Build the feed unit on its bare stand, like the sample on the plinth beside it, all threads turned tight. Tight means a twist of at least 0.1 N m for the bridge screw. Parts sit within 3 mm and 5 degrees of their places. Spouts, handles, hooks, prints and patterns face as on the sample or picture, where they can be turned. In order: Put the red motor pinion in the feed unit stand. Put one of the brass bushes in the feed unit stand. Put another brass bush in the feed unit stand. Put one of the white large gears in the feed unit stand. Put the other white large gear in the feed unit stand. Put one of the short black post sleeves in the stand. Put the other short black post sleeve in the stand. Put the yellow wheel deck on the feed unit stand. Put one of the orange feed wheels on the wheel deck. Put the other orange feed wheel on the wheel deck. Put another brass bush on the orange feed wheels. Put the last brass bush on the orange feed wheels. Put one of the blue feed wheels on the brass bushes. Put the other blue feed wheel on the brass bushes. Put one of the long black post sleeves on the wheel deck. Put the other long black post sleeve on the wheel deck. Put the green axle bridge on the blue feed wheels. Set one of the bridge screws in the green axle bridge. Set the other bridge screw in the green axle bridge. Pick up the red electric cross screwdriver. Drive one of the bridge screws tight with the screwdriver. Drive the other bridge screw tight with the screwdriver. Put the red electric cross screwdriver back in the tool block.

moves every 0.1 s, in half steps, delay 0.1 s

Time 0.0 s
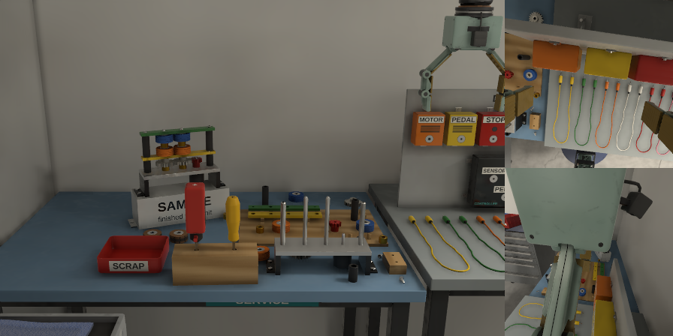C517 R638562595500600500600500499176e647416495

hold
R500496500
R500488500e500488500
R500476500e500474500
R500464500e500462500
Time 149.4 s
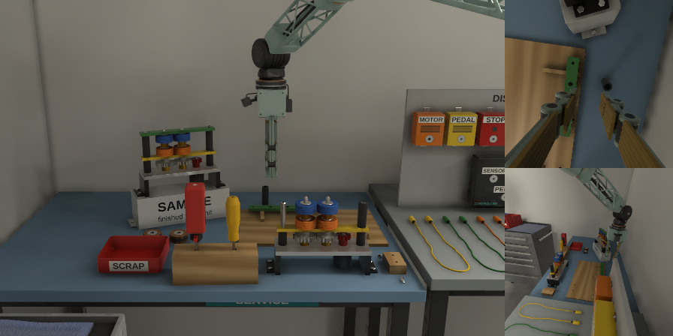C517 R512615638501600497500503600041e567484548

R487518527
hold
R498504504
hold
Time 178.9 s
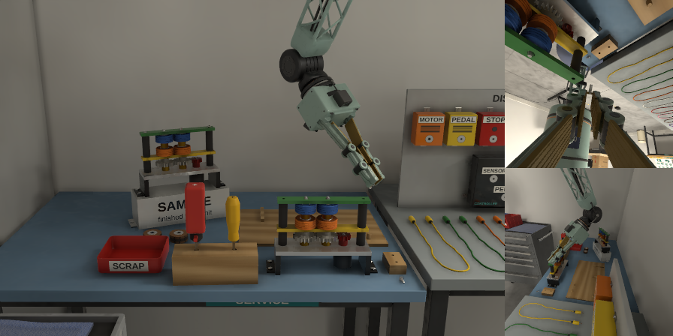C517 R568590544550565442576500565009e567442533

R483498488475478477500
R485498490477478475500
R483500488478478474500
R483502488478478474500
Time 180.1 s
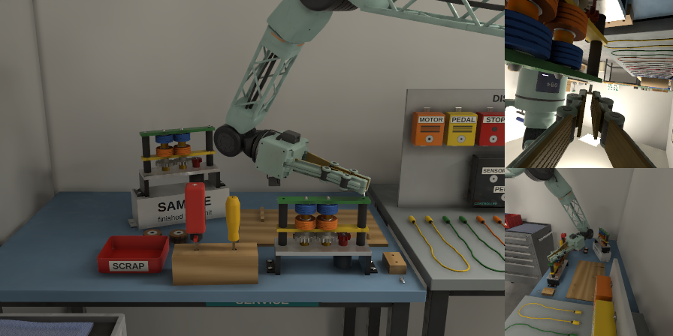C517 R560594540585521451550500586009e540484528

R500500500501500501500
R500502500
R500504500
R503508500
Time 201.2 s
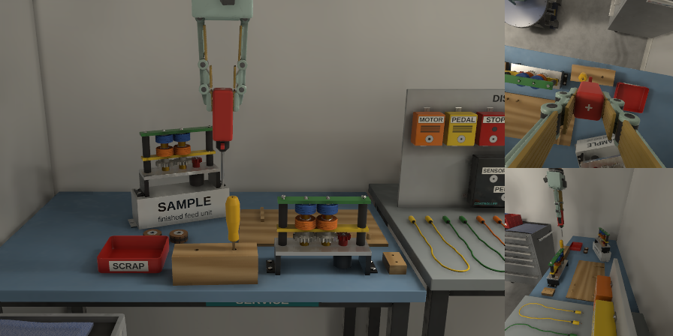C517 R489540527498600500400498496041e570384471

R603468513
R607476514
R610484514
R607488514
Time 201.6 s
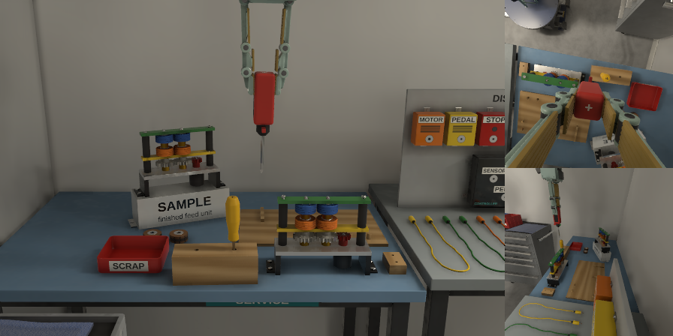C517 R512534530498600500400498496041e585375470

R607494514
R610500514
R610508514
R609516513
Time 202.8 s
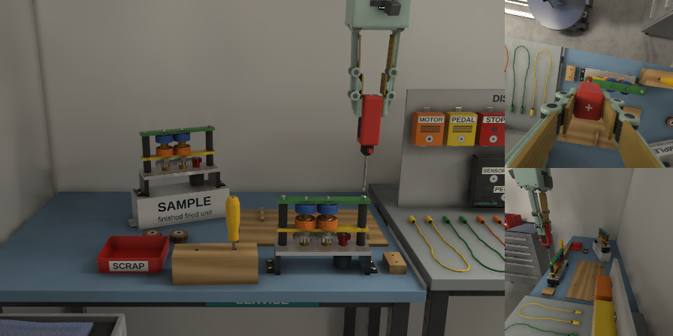C517 R564549537500600499400500496041e605371478

hold
hold
R500504500
R500510500
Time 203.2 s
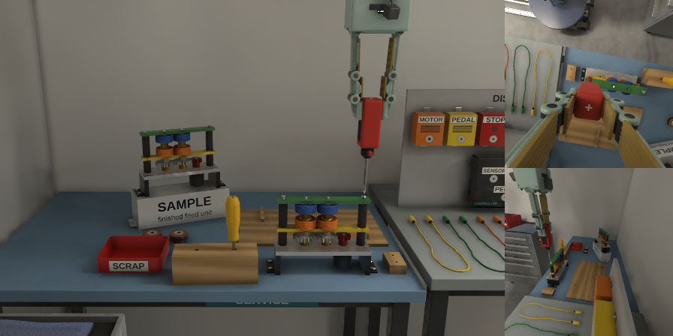C517 R564550537500600500400500496041e604371478

R499510499
R499508499
hold
hold
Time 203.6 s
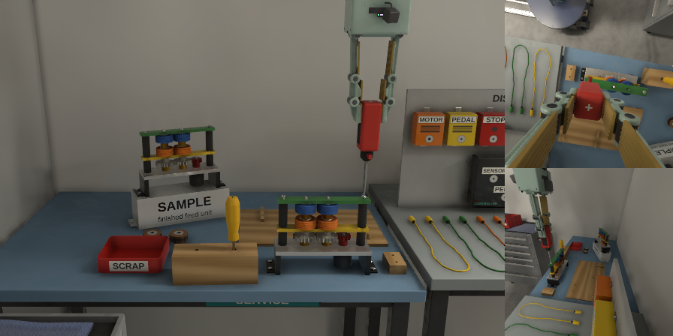C517 R564551537500600500400500496041e604372479

hold
R501508499
R501510499
R500512500
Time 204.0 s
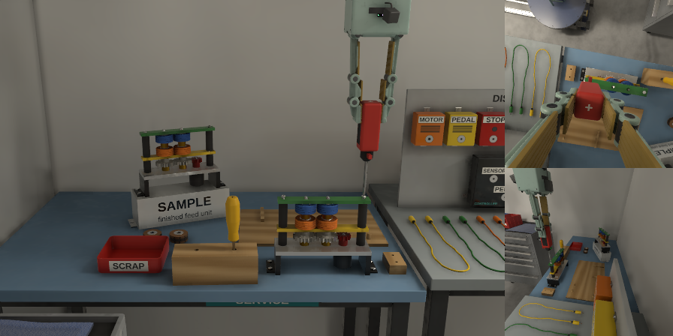C517 R564551537500600500400500496041e604372479

R500514500
hold
hold
R500514500
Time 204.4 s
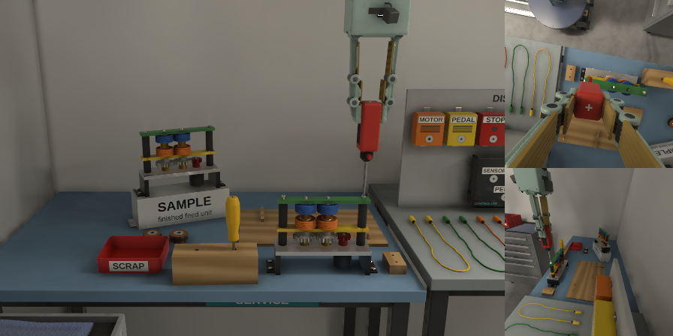C517 R564552537500600500400500496041e603372479

hold
R501514499
hold
hold
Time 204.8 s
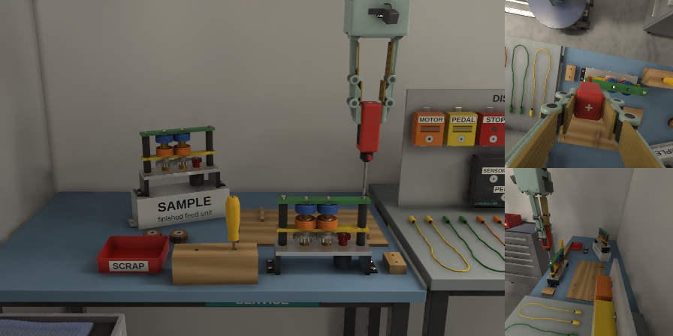C517 R564552537500600500400500496041e603372479

R500514500
hold
hold
R501514499
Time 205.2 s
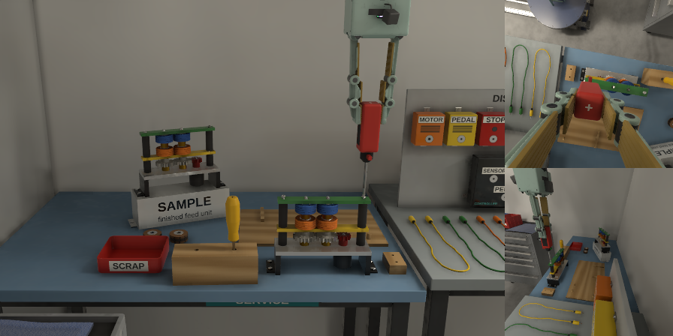C517 R564552537500600500400500496041e603372480

hold
R500514500
R500514500
hold
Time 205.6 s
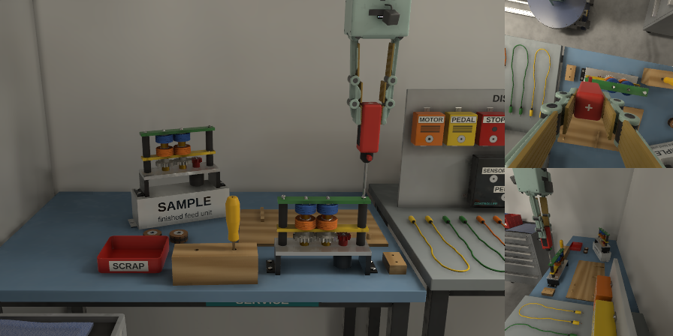C517 R564552537500600500400500496041e603372480

R501514499
R501514499
hold
R500514500
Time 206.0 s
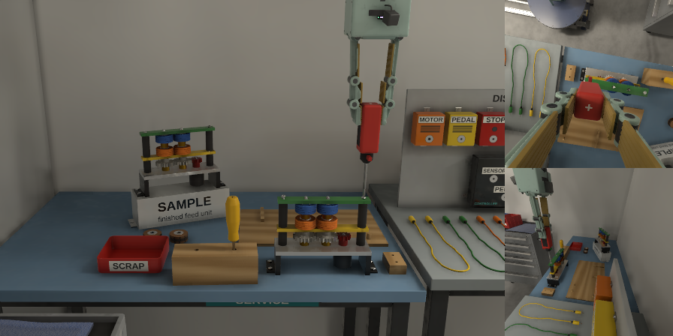C517 R564552537500600500400500496041e603372480

hold
R501514499
hold
hold
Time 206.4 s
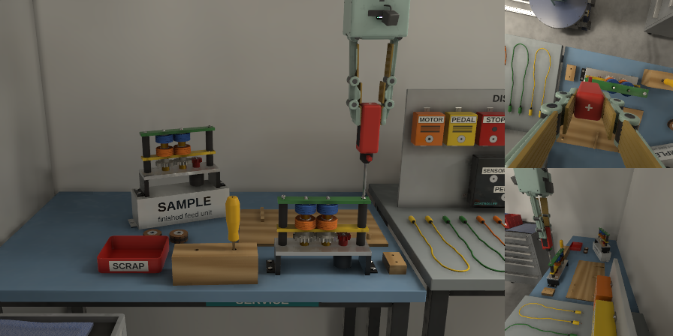C517 R564553537500600500400500495041e603372480

hold
hold
R500506500500502500500
R500496500500500500500
R500480500
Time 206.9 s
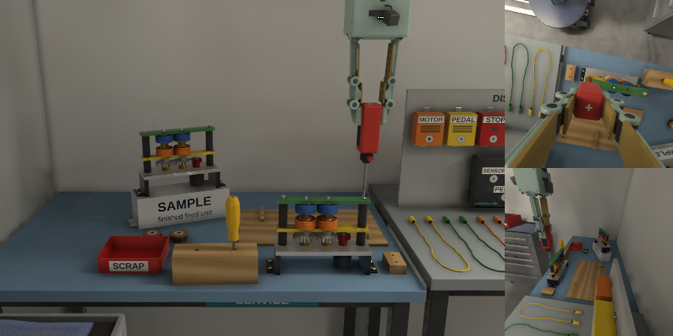C517 R564552537500600500400500494041e603372480

R497464500500500500500
R477446499
R450446500
R424460501
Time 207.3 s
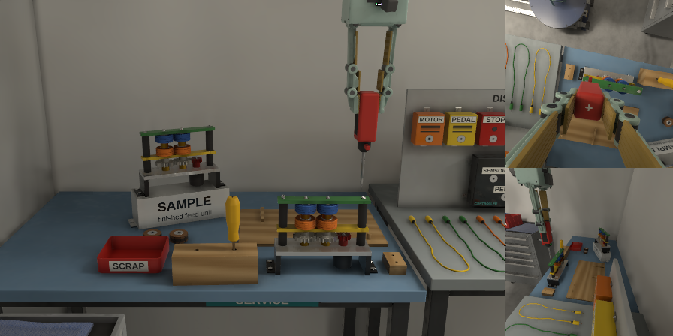C517 R559543537500600500400500495041e604369474

R407478500500502500500
R401494503
R402500502
R402508502
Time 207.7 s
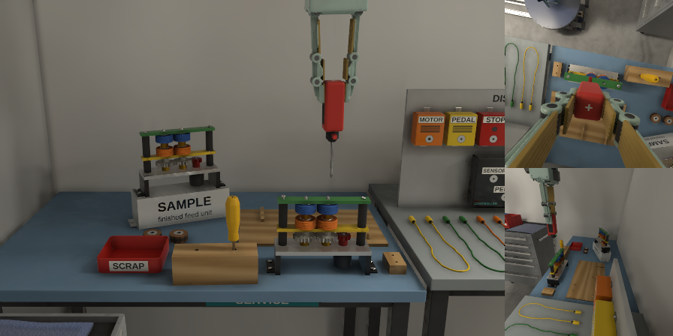C517 R535541537502600500400502496041e593373474

R404516500500502506500
R415526501
R432532501
R459532500
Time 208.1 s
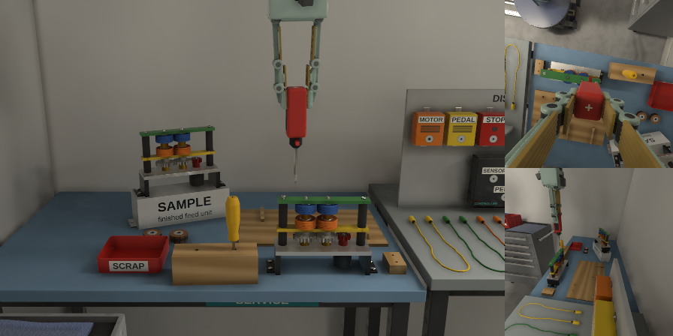C517 R520546537502600499400502496041e581380478

R486528500
R500514500
R503504500
hold
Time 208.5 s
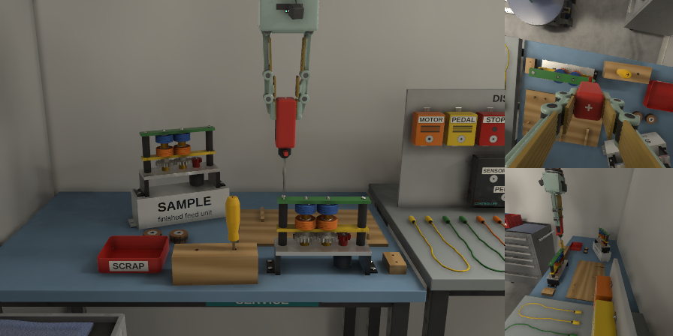C517 R518550537500600500400500496041e579382479

hold
hold
R501502501
R501506501
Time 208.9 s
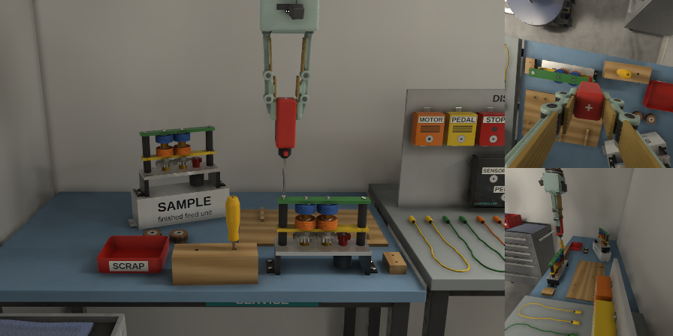C517 R518550537500600500400500496041e579382479

R501508501
R501506501
R500504500
R500504500
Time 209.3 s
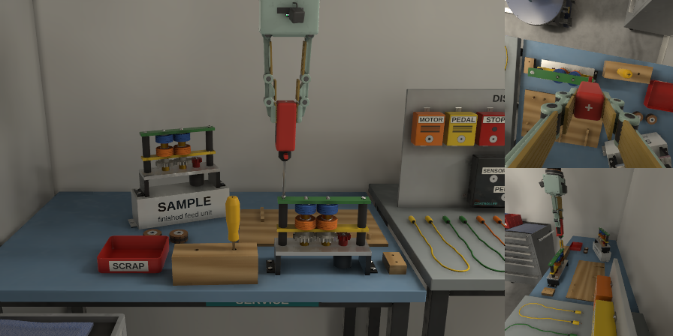C517 R518552537500600500400500496041e579383480

hold
hold
R500506500
R501510499
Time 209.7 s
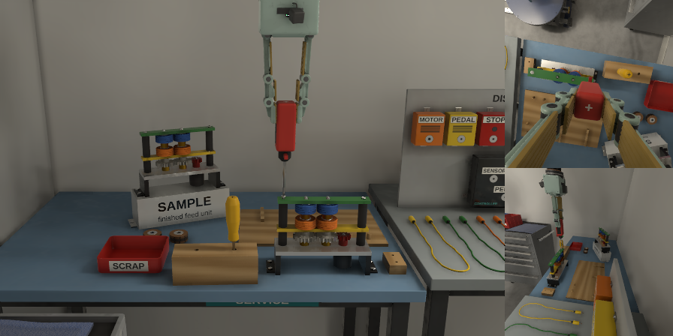C517 R518552537500600500400500496041e578383480

hold
R501512501
R500514500
R500514500
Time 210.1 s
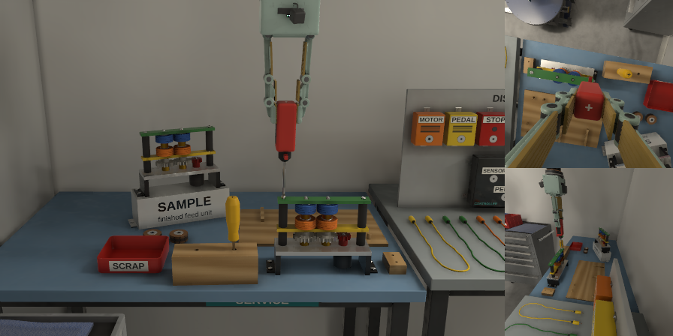C517 R518552537499600500400499496041e578383480

R501514499501500499500
hold
hold
hold
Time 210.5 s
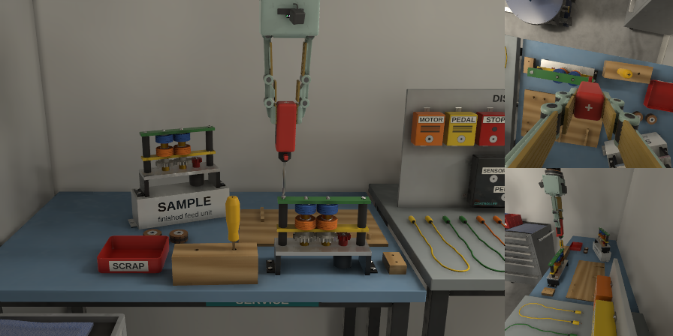C517 R518552537499600500400499496041e578383480

R500514500
hold
hold
R501514501
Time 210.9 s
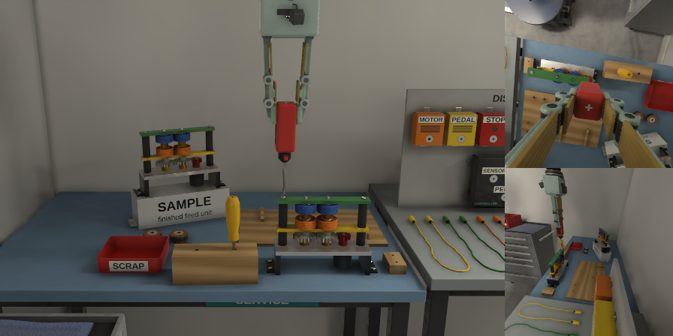C517 R518552537500600500400500496041e578383480

hold
hold
hold
R500514500
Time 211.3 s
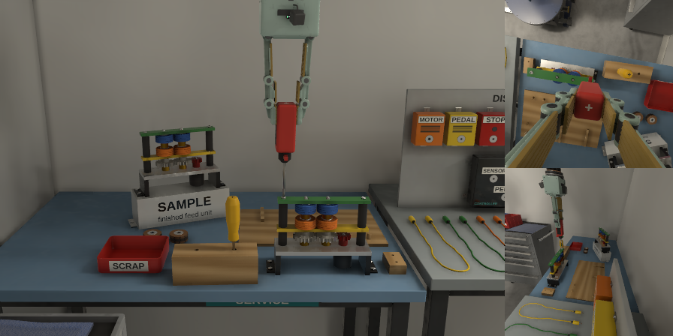C517 R518552537499600500400499496041e578384480

hold
hold
hold
hold
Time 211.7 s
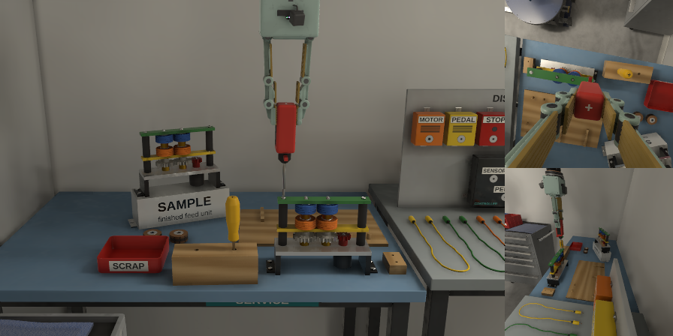C517 R518553537500600500400500496041e578384480

R501514501
hold
hold
hold
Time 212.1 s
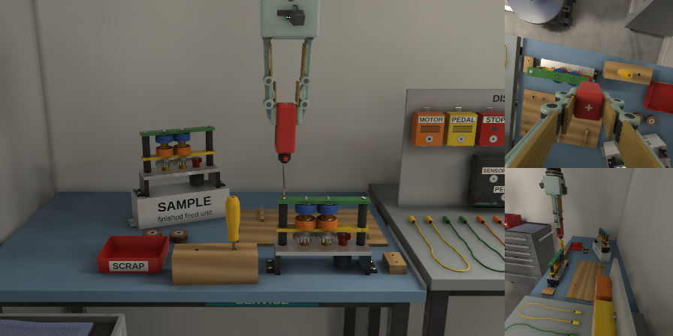C517 R518553537499600500400499495041e578384480

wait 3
R500504500501502499500
R500494500501500499500
R500478500
R497458500
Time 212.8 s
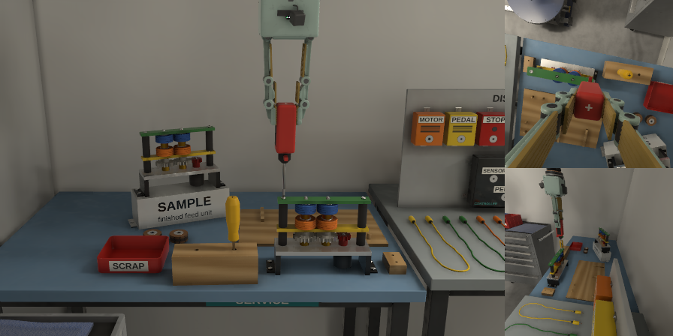C517 R518552537500600500400500495041e579383480

R475438494
R445442486
R419460478
R404480475
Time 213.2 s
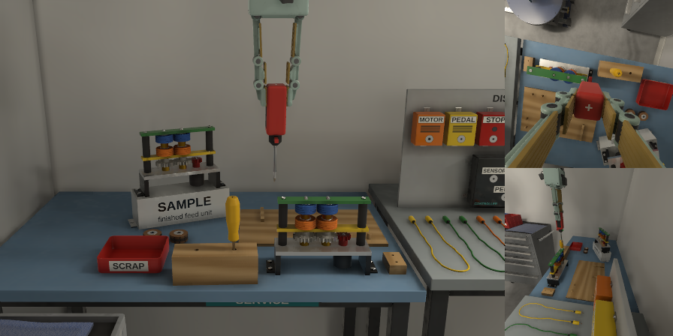C517 R508540534501600500400501495041e577381475

R397500476
R399512475500502503500
R403524473
R407536475
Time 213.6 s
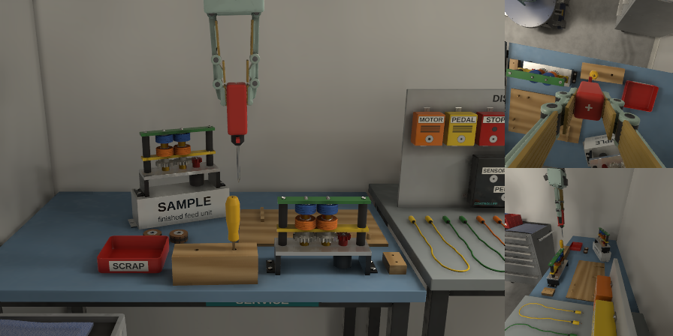C517 R486542529502600500400502496041e563389473

R416554478
R428570482
R448586489500502506500
R468594492
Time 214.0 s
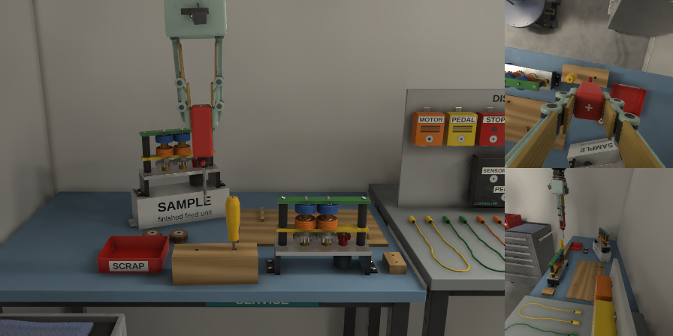C517 R470557525502600500400502497041e549401475

R485594495
R496586498
R501562501
R504538502
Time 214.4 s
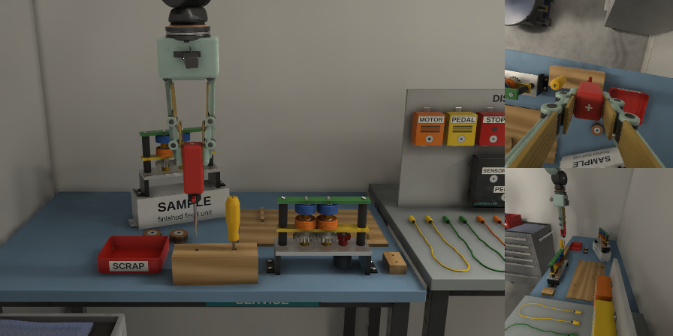C517 R468575524500600500400500497041e542411478

R503516500
hold
hold
hold
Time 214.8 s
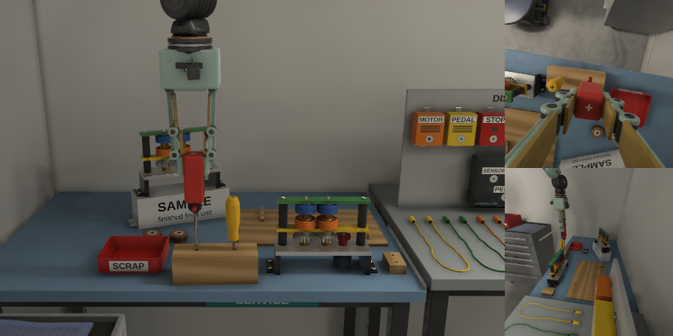C517 R468577524500600500400500497041e542412479

R503506500
R503514500
R501520501
R500524500
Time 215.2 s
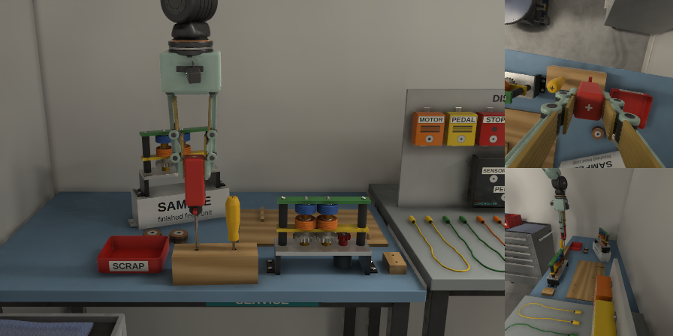C517 R469580524500600500400500497041e541413480

R500538500
R500550500
R500552500
R500544500
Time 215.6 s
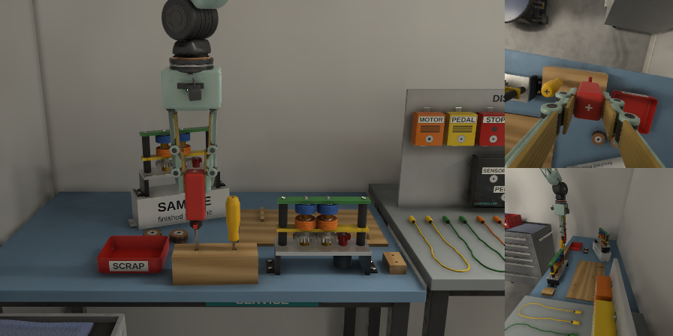C517 R468590524500600500400500497041e537419482

R500530500
R500520500
hold
hold
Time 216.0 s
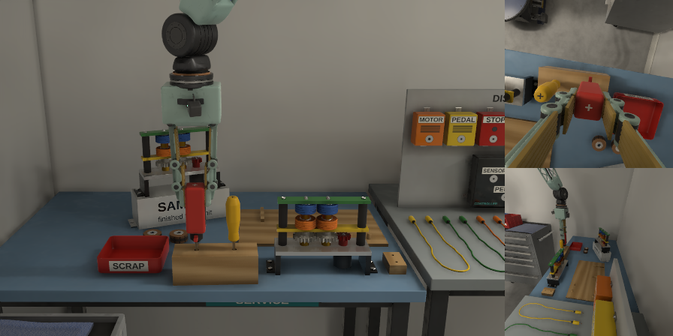C517 R468595524500600500400500497041e535422483

R500500500500498500529
hold
hold
hold
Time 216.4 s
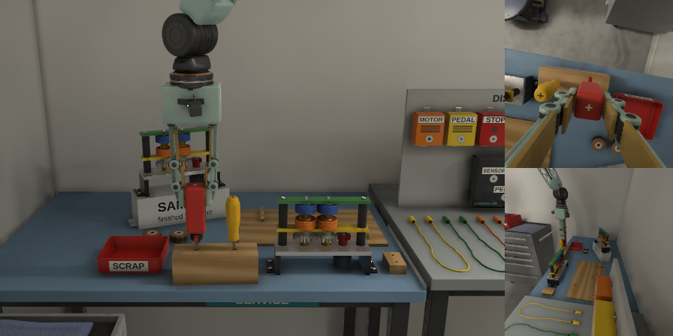C517 R468595524500600500400500496057e535422483

hold
hold
R500498500
R500484500
R500464500
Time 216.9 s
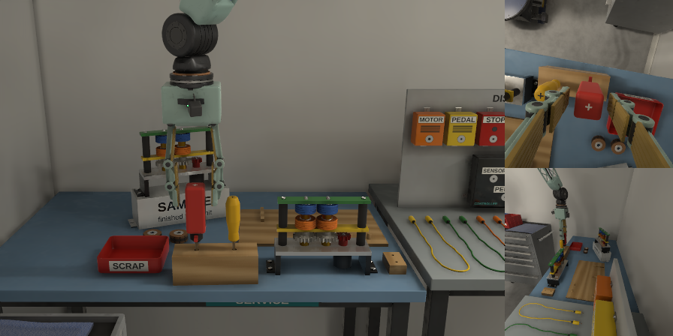C517 R468595524500600500400500496070e536421483

R501434499
R501414499
R500408500
R500418500
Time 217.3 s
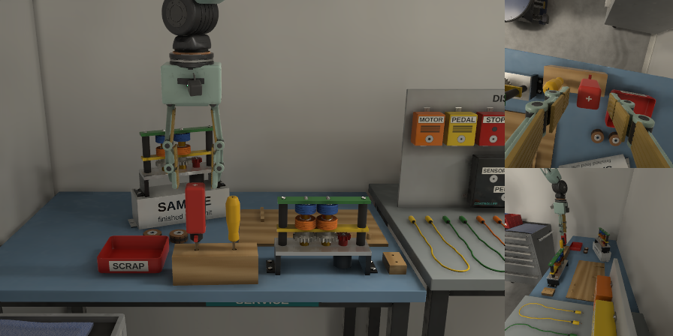C517 R469577524499600501400499496070e542411479

R499442501
R500462500
R500484500
R500496500
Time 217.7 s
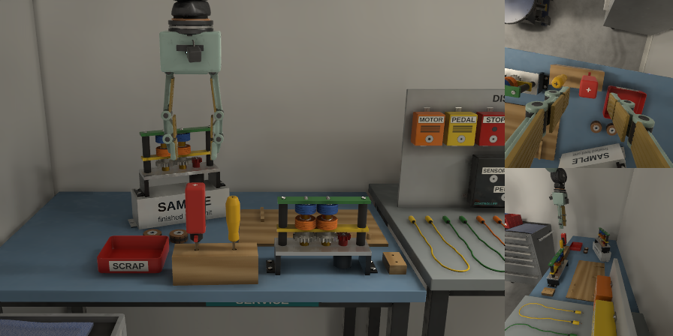C517 R468567524500600500400500496070e545406477

hold
hold
hold
hold
